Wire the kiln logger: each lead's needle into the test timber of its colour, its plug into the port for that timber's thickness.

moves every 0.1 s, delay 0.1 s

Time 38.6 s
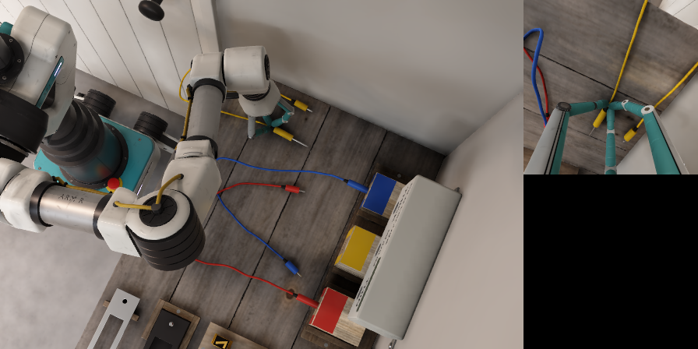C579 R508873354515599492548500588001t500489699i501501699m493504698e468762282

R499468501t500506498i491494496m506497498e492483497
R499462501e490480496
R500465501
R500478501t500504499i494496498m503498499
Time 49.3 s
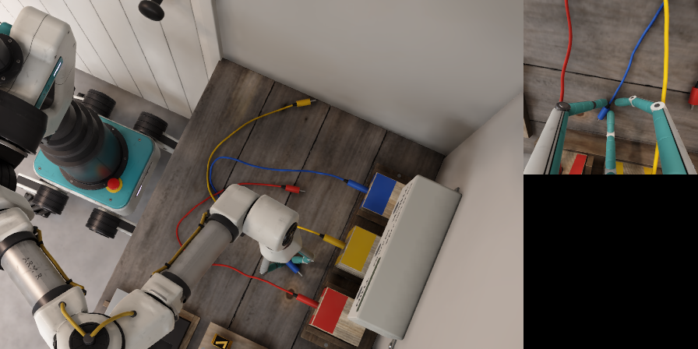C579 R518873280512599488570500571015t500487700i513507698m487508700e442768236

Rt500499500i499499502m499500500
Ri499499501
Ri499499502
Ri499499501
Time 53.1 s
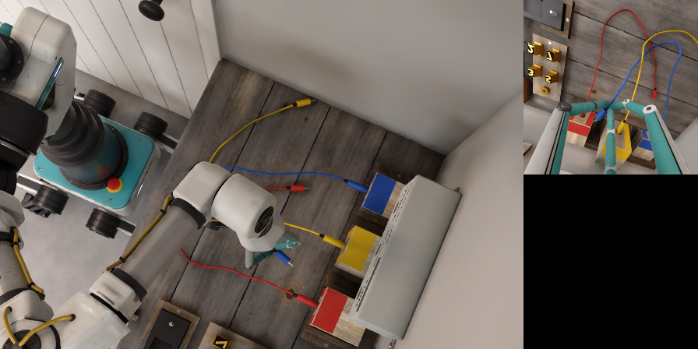C579 R510829282517598490551499586001t500490699i502503698m494504697e424748234

R529459478499484499500e501498502
R538474476499487499500e512503505
R540487478499491499500
R537496482499495499500
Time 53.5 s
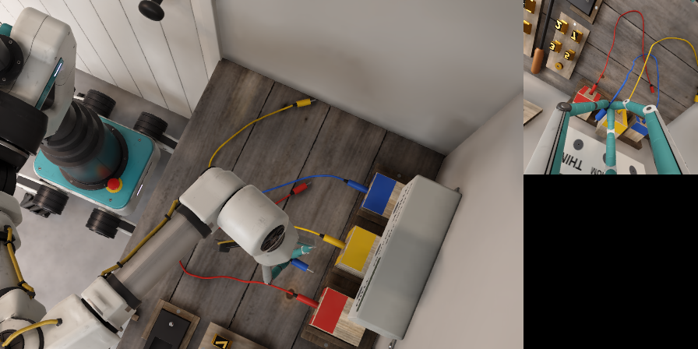C579 R520816275520598493534500594001t500490699i502503698m494504697e427748235

R532500486
R524502490
R517501493
R509500497
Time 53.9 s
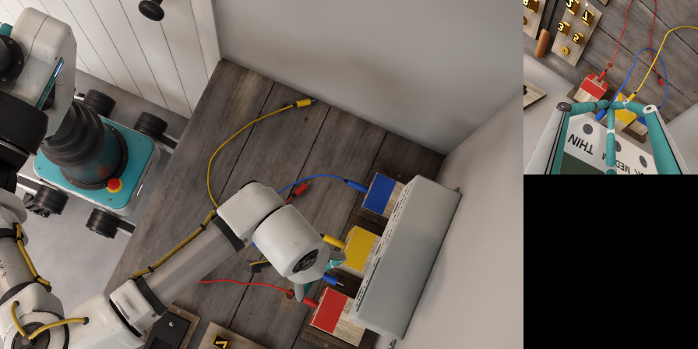C579 R531816270520598493531500595001t500490699i502503698m494504697e432750238

hold
hold
hold
hold
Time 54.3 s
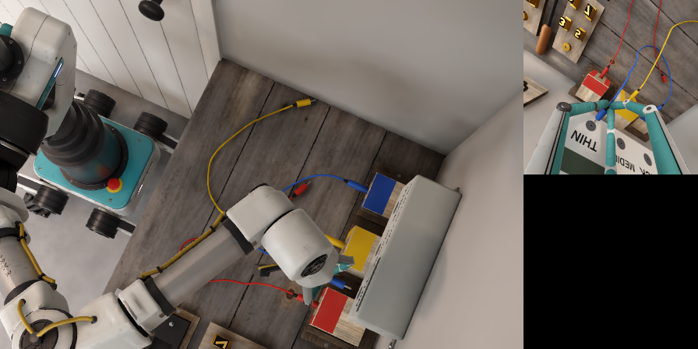C579 R533816269521598493531500595001t500490699i502503698m494504697e433751238

R500499501t500512496i486491493m512493495
R502498500
R504498499
R505498499
R506499499
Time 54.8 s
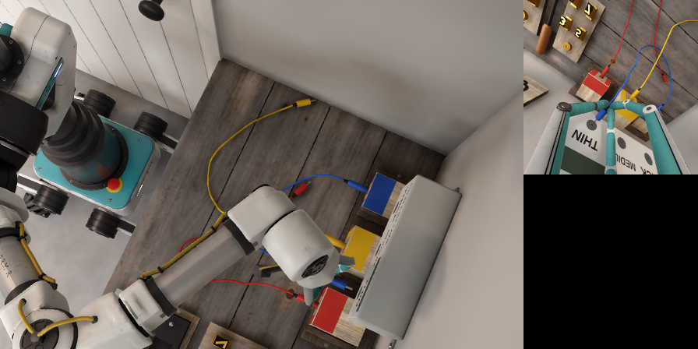C579 R534816268521598493531500595001t500490699i502503698m495504697e434751239

R506499498
R506499498e503500503
R506499498
R506498499499501499500
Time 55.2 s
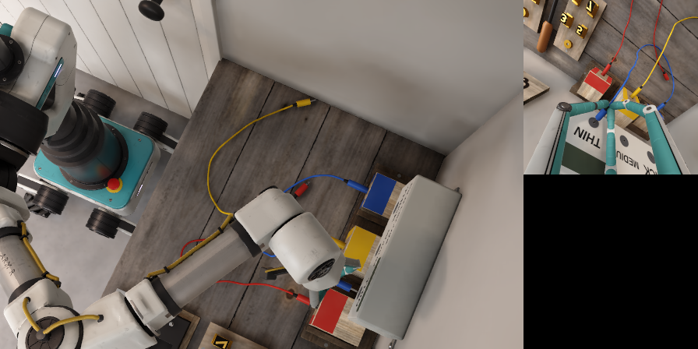C579 R536816267521598493531500595001t500490699i502503698m495504697e435751240

R506498499499501498500
R505499499498500497500
Rt500513495i484490492m513492494
Rt500515494i482488491m515491493
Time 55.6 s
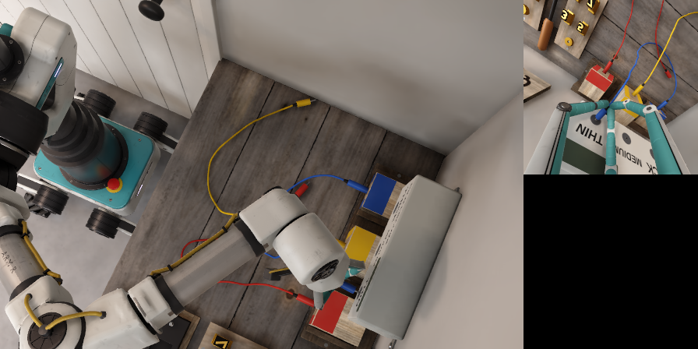C579 R538816267523597492532501595001t500490699i502503698m495504697e435751240

Rt500517494i480487490m518489492
Rt500518493i478486489m519489491
hold
R501498500500500499500
R503498500499500498500
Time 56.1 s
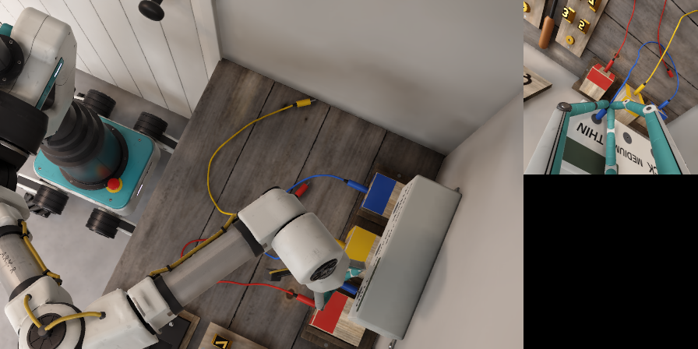C579 R538816266523597491532501595000t500490698i502502698m495503697e435751240

R505498499499500496500
R507499498498500495500
R508499496498500495500
R509499495
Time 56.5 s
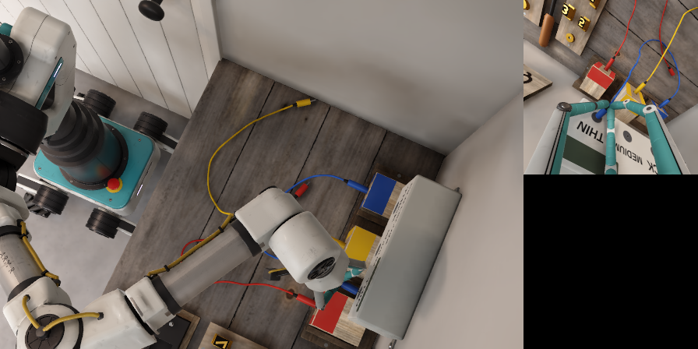C579 R539816266526596491532501595000t500490698i503503698m495503697e435751239

R511499494
R512500495
R512499496
R512500496
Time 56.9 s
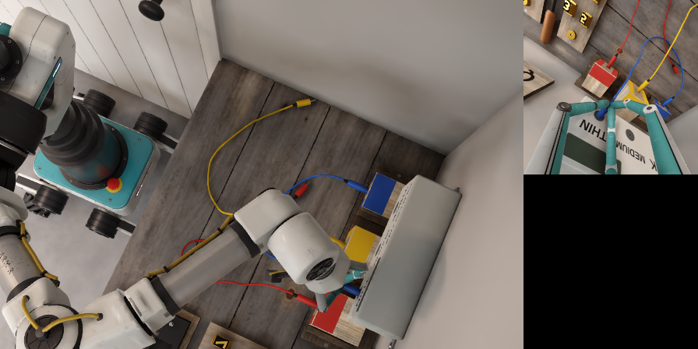C579 R541816265528595490532501595000t500490698i505503699m498503697e435751239

Rt500515495i477487489m511491494
R510500497499500498500t500516494i476486488m513490493
Rt500517494i475485487m514489493
hold
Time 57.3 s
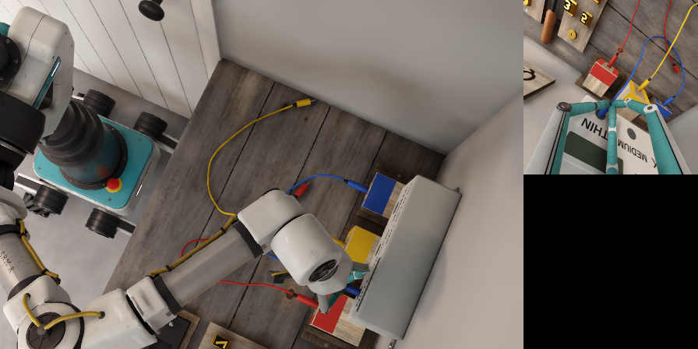C579 R541816265528596490532501595001t500491698i507504700m500504696e436752240

hold
R504501500
R500501502m512489493
R498501502t500511496i483490491m505493496
R497501502t500498500i499499497m493501501
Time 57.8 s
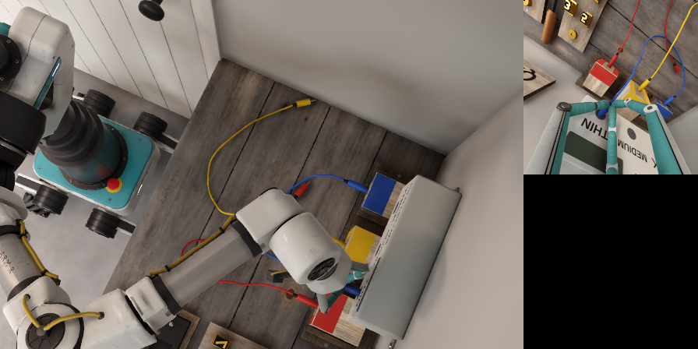C579 R541816265529595489532501595001t500490698i506504700m499504696e435751239

R496500503t500490501i511506499m484506503
R494500503t500488502i513507500m484507504
R493499503t500490501i512506501m486505503
R490497504t500497500i504502501m495502501
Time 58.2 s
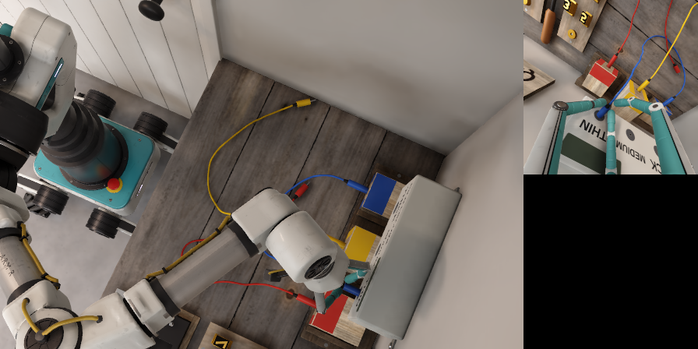C579 R540816265529595489532501595026t500480699i517510699m484510699e434751238

R487492507m499500500e493494498
R483486509
R476478515t500501500
R469474520500499500500
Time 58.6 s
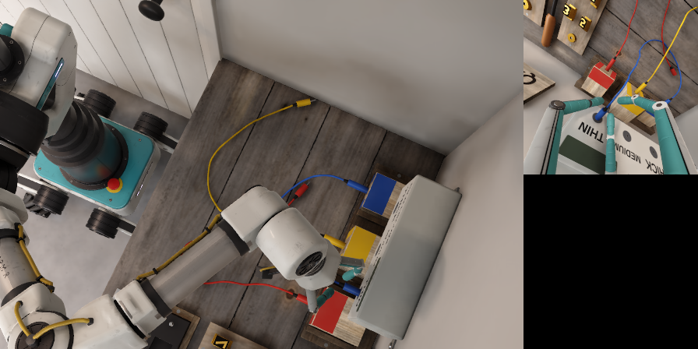C579 R536813267529595489532501595030t500478699i519511700m482511699e430748237

R463474530500494501500e480486497
R460479538500488502500e481488497
R462487543500483503500e487492498
R468496544499480503500e493497498
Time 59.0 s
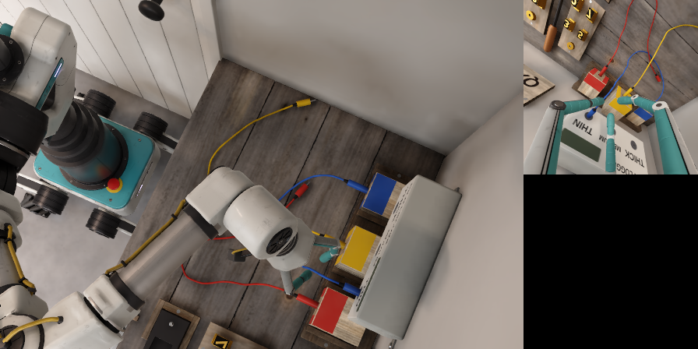C579 R525806275530595491526501596029t500479699i519511700m482510699e424744236

R476506542499478504500e500502498
R482514539500477503500e504506498
R489521534500477504500
R495527530500477503500
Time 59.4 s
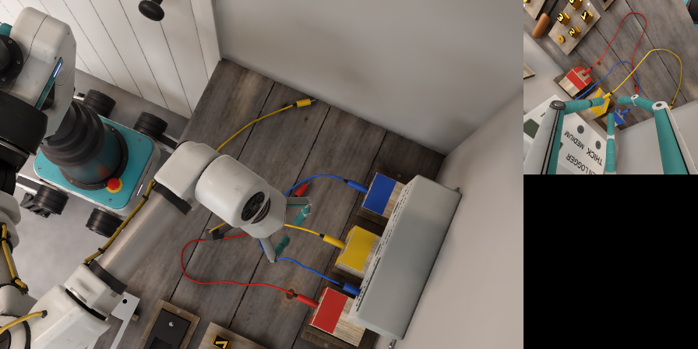C579 R514808292528596498498503600029t500479699i519511700m482510699e424744236

R500530525500477503500
R504533522500477503500
R507534518500478503500
R510535516500478503500e520521501
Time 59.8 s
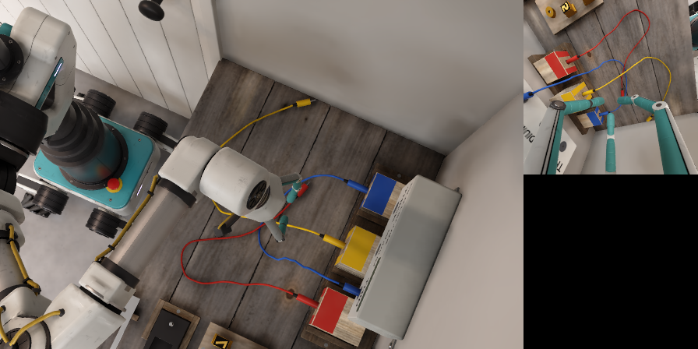C579 R514819300523597504470503595029t500479699i519511700m482510699e430751236

R510537514500478503500e518520501
R510539513499477502500
R509543512499477502500
R508546511499478502500
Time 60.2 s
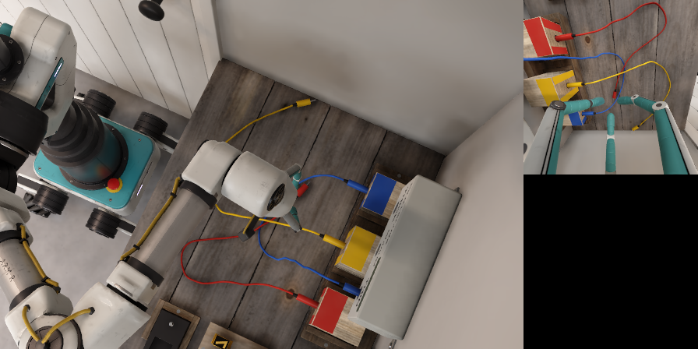C579 R517832305518598510446502584029t500479699i519511700m482510699e437758237

R507550509500479502500
R505552507500482502500e516529501
R503549505500487501500
R501543503
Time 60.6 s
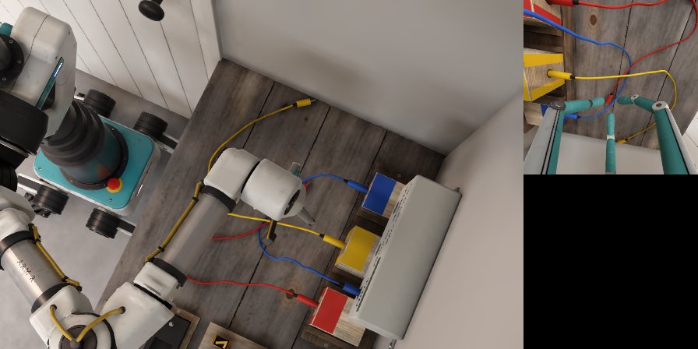C579 R519850308512598513427500568029t500479699i519511700m482510699e443768238

R500534502
R499526501
R499515501
hold
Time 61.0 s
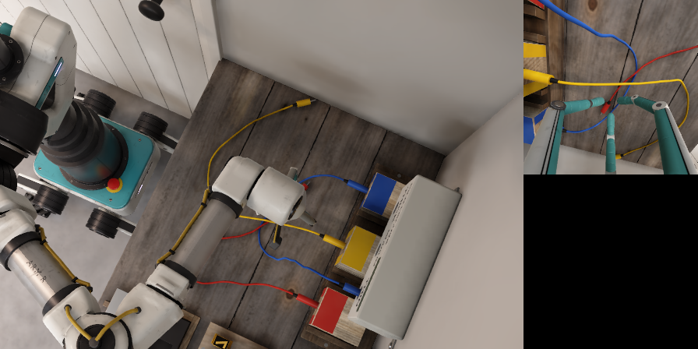C579 R520862308512598513424500566029t500479699i519511700m482510699e445774237

hold
hold
R500507503
R500515504499500501500
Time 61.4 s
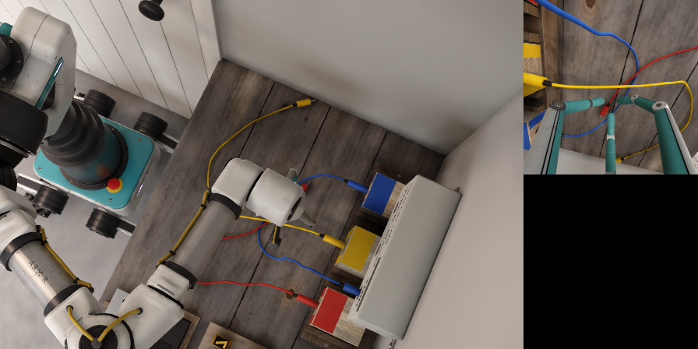C579 R519864308512598513425500566029t500479699i519511700m482510699e445774237

R499521504
R500520504e505509502
R499517503
R499512503
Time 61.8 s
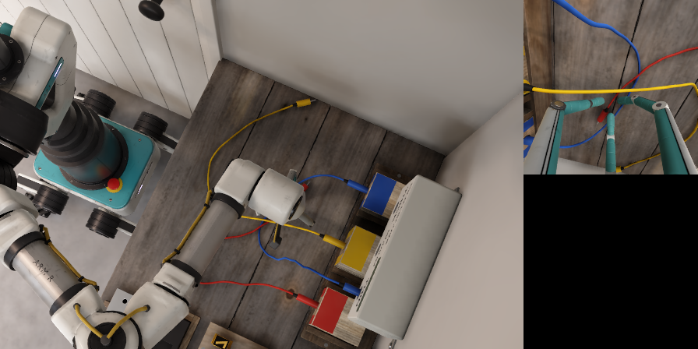C579 R519870309511599513425500566029t500479699i519511700m482510699e447777238

R500507506
R502503511
R506504514
R508504515
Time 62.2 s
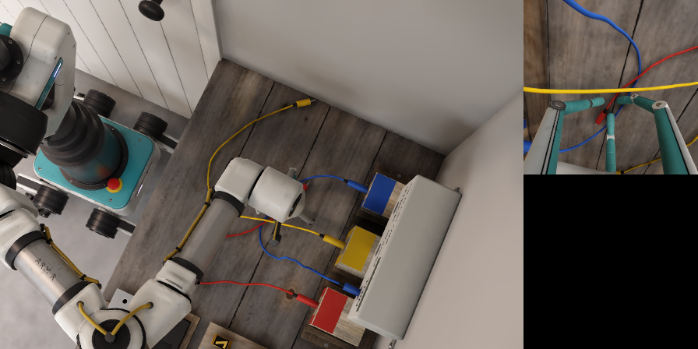C579 R520872312511599512425500566028t500479699i518509698m482510699e449778240

R507504511i500503501
Rt500504500i497501501m504498500
hold
Rt500504500m504498500
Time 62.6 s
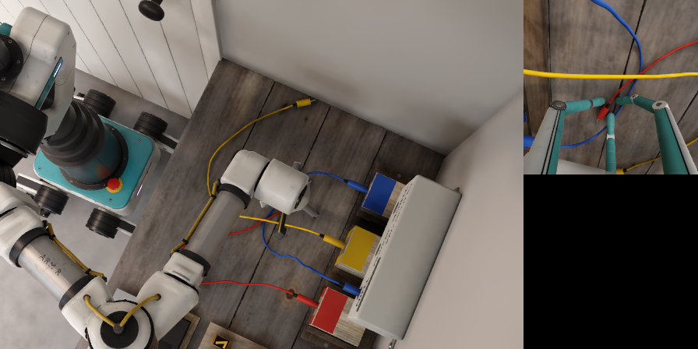C579 R522873314511599512425500566022t500482699i515508698m485509699e451779242

Rt500504500i498500501m504498500
Rt500504500i499500502m504498500
Rt500504500m504498500
Rt500504500i499500502m504498500
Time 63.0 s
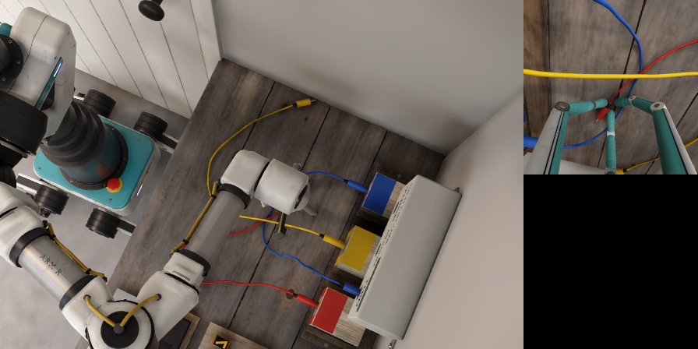C579 R522873314511599512425500566014t500487699i512507698m489507699e451779242

Rt500499500i499499502m499500500
Ri499499502
Ri498499501
Ri498499501
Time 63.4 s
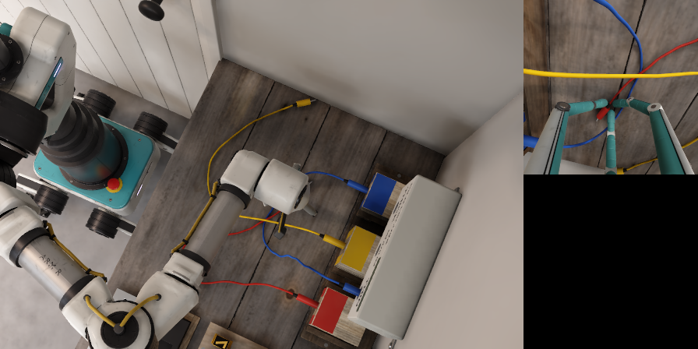C579 R522873314511599512424500566012t500486699i508505698m488507699e451779242

Ri498499501
hold
Ri498498501
Ri498498501
Ri498498501
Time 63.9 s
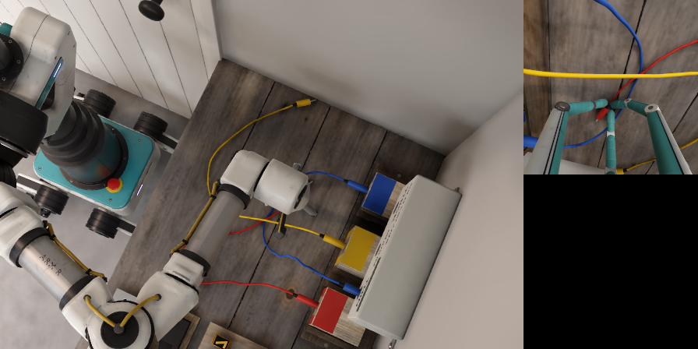C579 R522873314511599513425500566010t500486699i505503699m488507700e451779242

Ri498498501
Ri501500501
Rt500504499i496497498m506496498
Rt500508498i492495496m511493496
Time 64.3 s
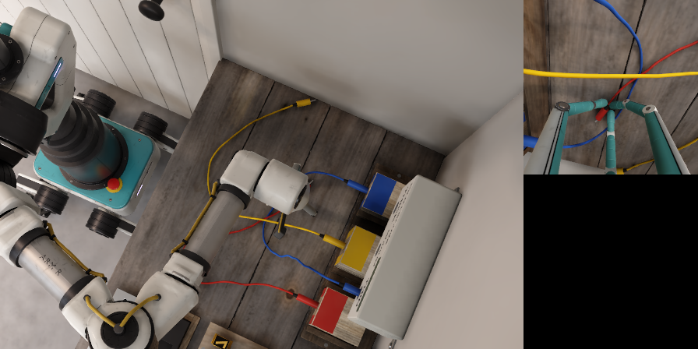C579 R522873314511599513425500566007t500486699i503502699m489506699e451779242

Rt500511496i488492494m514492494
Rt500510497m511494496
R496500500
R493498495
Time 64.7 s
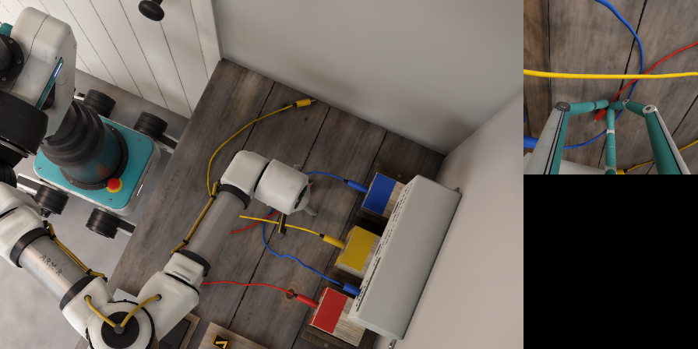C579 R522873314511599513425500566002t500488698i502502698m494503698e451779242

R489495490
R486490485t500509497
R487481487t500506498i492495497m505497498e484490487
R491471492e487484492
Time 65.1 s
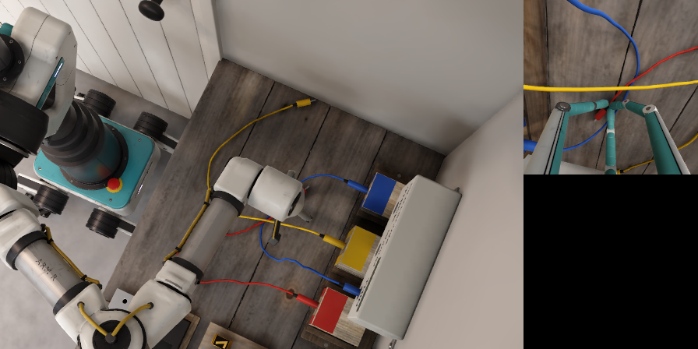C579 R518871310511599513425500566002t500488698i502502698m493503698e446778237

R496465498e491482497
R499465501e494483500
R499473502
hold
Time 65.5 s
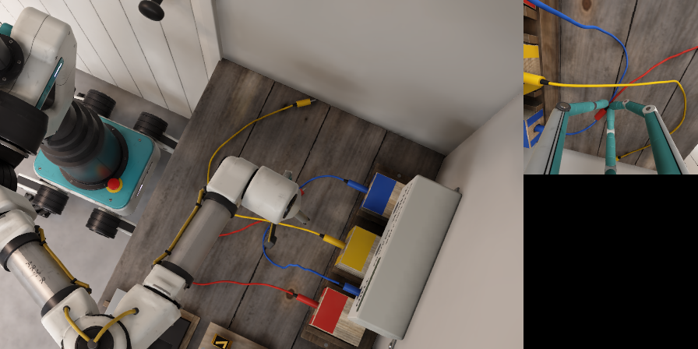C579 R517859309511599513425500566002t500488698i502502698m493504698e444771237

R500494501
hold
hold
hold
R499487501500502500500t500509497i489493495m509495496
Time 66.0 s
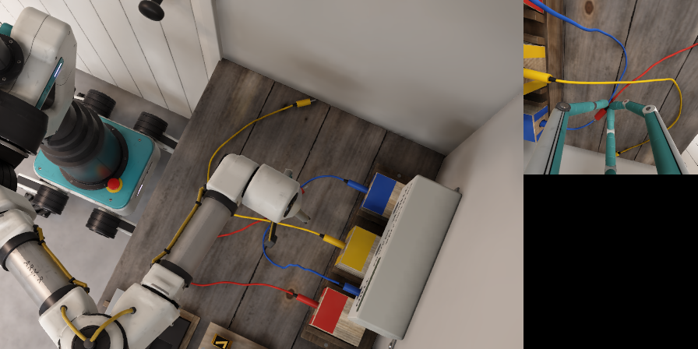C579 R517858309511599513425500566002t500488698i502502698m493504698e444771237

R499474501500505500500t500510497i488492494m510494496
R500462501500511500500
R500458501500517500500m510494496
R500459500500521500500i487492494e493475505
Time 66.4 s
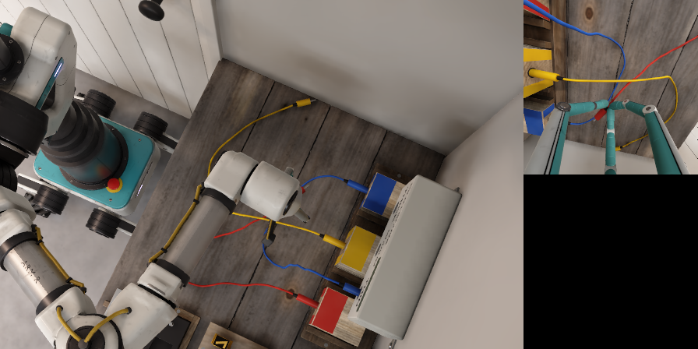C579 R517850308512599512430500571001t500489698i502502698m494503698e442766237

R500461499500522500500e492475505
R500465497500523500500e494476507
R501468496500523500500
R503469495500523500500
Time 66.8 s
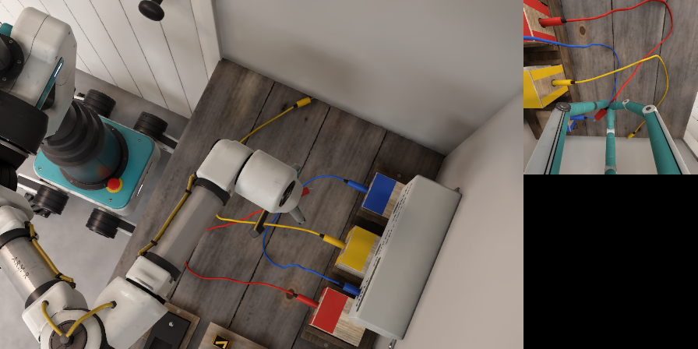C579 R518837307515599509452500588001t500489698i502502698m494503698e439757239

R503470495500522500500
R503470493499523500500
R504472491500523500500
R506472488499523500500e495485506
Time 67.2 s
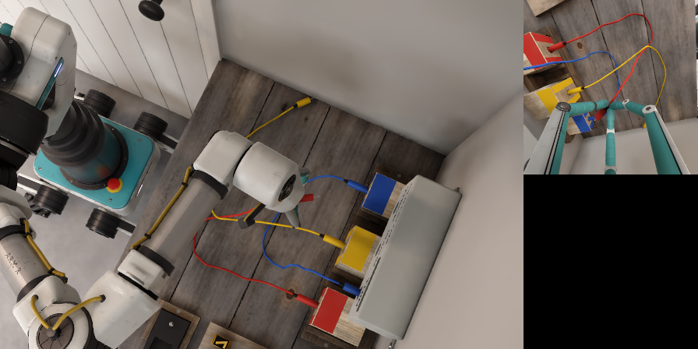C579 R519826304517599504477500597001t500489698i502502698m494503698e438751241

R510474486500523500500e497485508
R515477484500522500500e501487510
R522481483500522500500e504491511
R529486480499522500500
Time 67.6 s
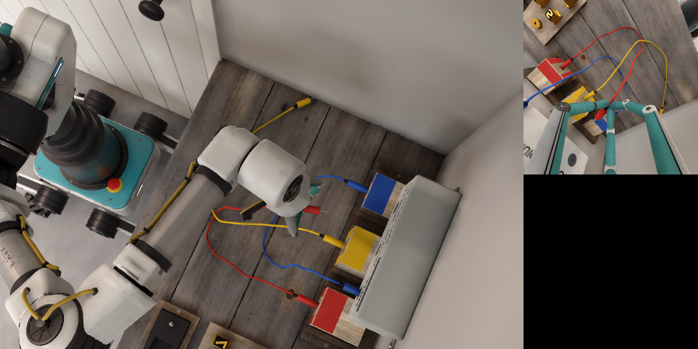C579 R523818299517598500505500600001t500489698i502502698m494503698e437746245

R535491480499520500500
R537496481499514499500
R534500484
R528501487e516510509
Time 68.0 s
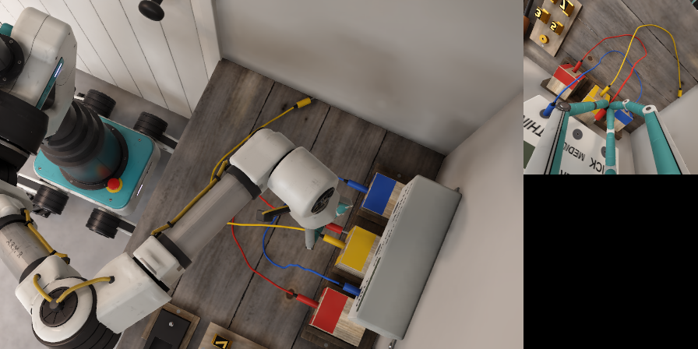C579 R535815292517599496526500597001t500489698i502502698m494503698e443747250

R521501491e513506509
R512500495
hold
hold
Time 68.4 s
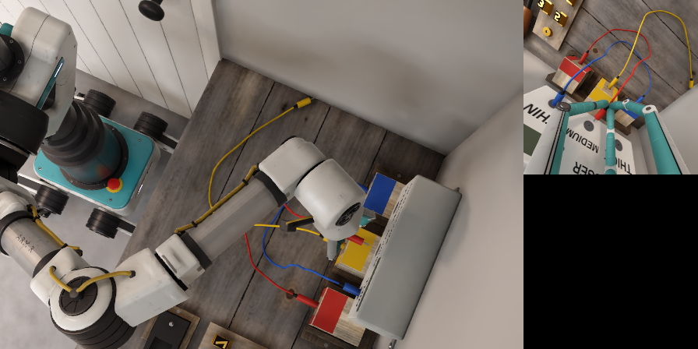C579 R542816288517598495527500596001t500489698i502502698m494503698e446748253

hold
hold
Rt500511496i486491493m512494495
R501498500500500499500i485491493m513493495
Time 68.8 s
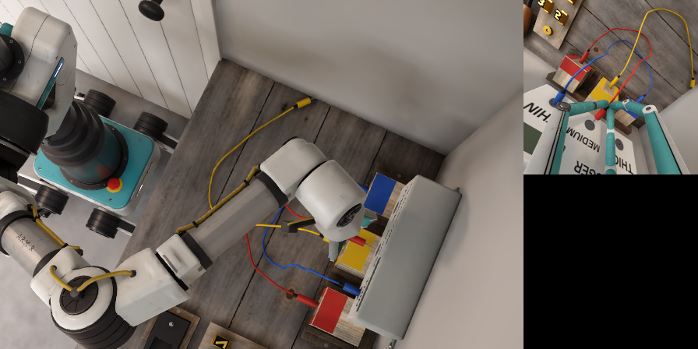C579 R542816288517598495527500596001t500489698i502502698m494503698e446748253

R503498499499500498500t500512496i485490493
R505498498
R505499498
R505499499500501499500
